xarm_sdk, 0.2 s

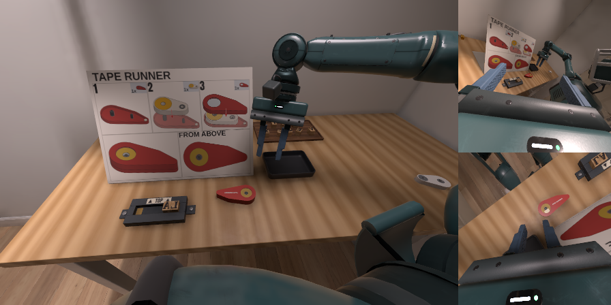R 360 -217 126, -35 26 -90, 59 81 1, 33. L 288 355 328, 40 -91 -11, -80 -41 44, 110. Base. Head -19 42. Camera 108 -28 394, 70 -25 -66, -33 -94 0
right.set_servo_cartesian([360.3, -216.6, 125.9, 179.6, -25.8, 143.8])
right.set_gripper_position(255)
left.set_servo_cartesian([288.4, 354.9, 328.2, 104.1, -63.3, 11.1])
left.set_gripper_position(850)
base.move(0.0, 0.0, 0.0)
head.move(-19.3, 41.7)

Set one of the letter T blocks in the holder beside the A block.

right.set_servo_cartesian([379.8, -263.2, 121.7, 179.7, -28.5, 128.3])
left.set_servo_cartesian([288.6, 354.8, 328.3, 104.2, -63.3, 11.0])
base.move(-0.2, -0.2, 0.0)
